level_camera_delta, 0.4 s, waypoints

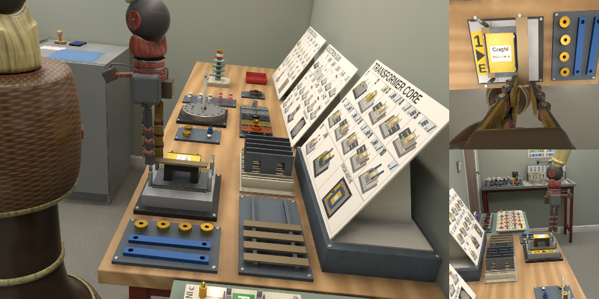R -125 383 810, 4 100 0, -4 0 -100, 19. Base. Camera 498, 4 41 91, 100 -9 0

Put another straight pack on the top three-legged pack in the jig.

R502542500500500500481 B500500500
